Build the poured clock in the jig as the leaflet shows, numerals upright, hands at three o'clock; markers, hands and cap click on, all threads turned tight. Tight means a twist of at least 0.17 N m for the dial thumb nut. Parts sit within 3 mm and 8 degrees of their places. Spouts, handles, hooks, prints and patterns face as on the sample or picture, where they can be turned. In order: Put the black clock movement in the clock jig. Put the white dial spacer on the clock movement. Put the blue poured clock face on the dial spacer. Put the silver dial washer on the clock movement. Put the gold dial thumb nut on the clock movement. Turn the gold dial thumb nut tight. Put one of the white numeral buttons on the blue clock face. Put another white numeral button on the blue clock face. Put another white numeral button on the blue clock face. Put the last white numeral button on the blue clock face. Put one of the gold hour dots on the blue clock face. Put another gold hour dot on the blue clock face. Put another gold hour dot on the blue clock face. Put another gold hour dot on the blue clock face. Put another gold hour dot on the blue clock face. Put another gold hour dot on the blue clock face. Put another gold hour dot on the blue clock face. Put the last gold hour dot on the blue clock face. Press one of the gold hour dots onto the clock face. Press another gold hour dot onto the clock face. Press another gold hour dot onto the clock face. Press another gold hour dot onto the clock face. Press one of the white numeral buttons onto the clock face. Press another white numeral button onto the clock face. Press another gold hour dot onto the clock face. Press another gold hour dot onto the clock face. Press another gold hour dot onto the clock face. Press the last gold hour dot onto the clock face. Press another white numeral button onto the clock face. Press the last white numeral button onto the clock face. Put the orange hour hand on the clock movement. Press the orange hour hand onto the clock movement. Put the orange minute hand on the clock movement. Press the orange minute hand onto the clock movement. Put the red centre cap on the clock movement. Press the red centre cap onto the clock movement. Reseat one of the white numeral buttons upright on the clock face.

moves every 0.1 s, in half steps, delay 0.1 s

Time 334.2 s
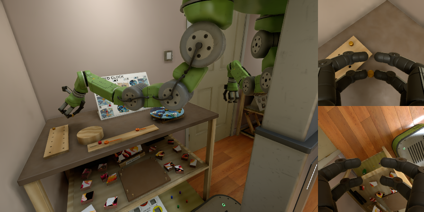C520 R627593501500600500501500400030t518477631i518523631m482523631r482477631e620546426 L373574434439578516525500597009t518512631i518488630m482487632r482513632e478542389

Re500500502 L604504519495506481500m500503498r500497498e541512504
L604504519495508482500
L604502521496508486500r500497498
L604502521496508488500
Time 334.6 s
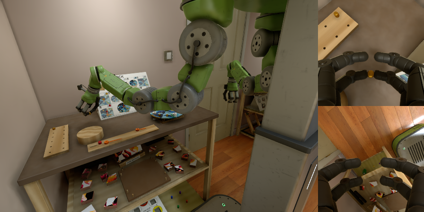C520 R627593501500600500501500400030t518477631i518523631m482523631r482477631e620546426 L395575439450585516530500595009t518512631i518488630m482487631r482513631e488546389

L604502519497510492500r500496498
L604502519497512494500m500504498
L604502519497512496500
L604500521500512500500
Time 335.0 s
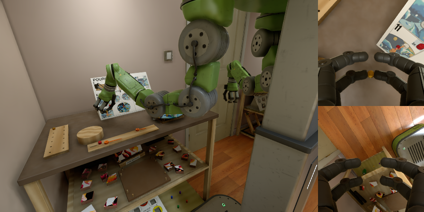C520 R627593501500600500501500400030t518477631i518523631m482523631r482477631e619546426 L418575443456588517537500593009t518512631i518488630m482487631r482512631e500551387

L604500521502512502500
L604500519503514504500e559528475
L604502519505516507500
L604500521507516509500
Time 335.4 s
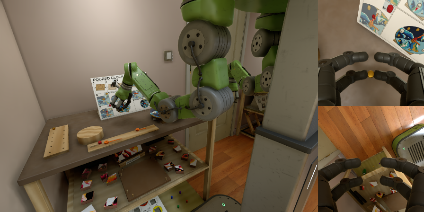C520 R627593501500600500501500400030t518477631i518523631m482523631r482477631e620546426 L440575448455587523546500589009t518512631i518488630m482487631r482512631e514555382

L604498521508516513500
L606500519510518515500m500505497r500495497
L604500517512518514500
L602500517512518514500
